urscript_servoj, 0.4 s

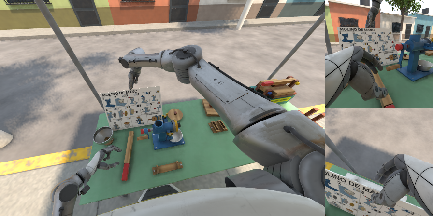R joints 92 14 -93 47 106 -55 59, 780 83 279, -40 34 -85, 91 0 -42, 36, tips 14 25 134, 25 76 135, 7 77 135, -10 43 72. L joints -30 15 -1 134 63 -52 -10, 368 193 122, 16 -68 -72, -93 14 -34, 46, tips 13 -19 134, 26 -82 136, 7 -82 135, -11 -44 71. Torso joints 825. Base. Head -12 49. Camera 131 -14 761, 64 -13 -75, -20 -98 0
servoj([1.6058, 0.2482, -1.6305, 0.8217, 1.8468, -0.9566, 1.0223]) # right
rq_move(167) # right
set_thumb([0.014, 0.025, 0.134]) # right
set_index([0.025, 0.076, 0.135]) # right
set_middle([0.007, 0.077, 0.135]) # right
set_ring([-0.010, 0.043, 0.072]) # right
servoj([-0.5230, 0.2600, -0.0192, 2.3422, 1.0991, -0.9048, -0.1745]) # left
rq_move(142) # left
set_thumb([0.013, -0.019, 0.134]) # left
set_index([0.026, -0.082, 0.136]) # left
set_middle([0.007, -0.082, 0.135]) # left
set_ring([-0.011, -0.044, 0.071]) # left
set_torso([0.825])
set_base([0.000, 0.000, 0.0000])
set_head([-0.2013, 0.8516])

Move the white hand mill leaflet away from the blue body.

servoj([1.5816, 0.2839, -1.6715, 0.9422, 1.7971, -0.8883, 1.1135]) # right
set_thumb([0.014, 0.024, 0.134]) # right
set_ring([-0.010, 0.043, 0.071]) # right
servoj([-0.5230, 0.2602, -0.0189, 2.3419, 1.1000, -0.9045, -0.1750]) # left
set_thumb([0.013, -0.020, 0.134]) # left
set_index([0.026, -0.082, 0.135]) # left
set_middle([0.007, -0.082, 0.136]) # left
set_base([0.000, 0.000, -0.0001])
set_head([-0.2001, 0.8525])
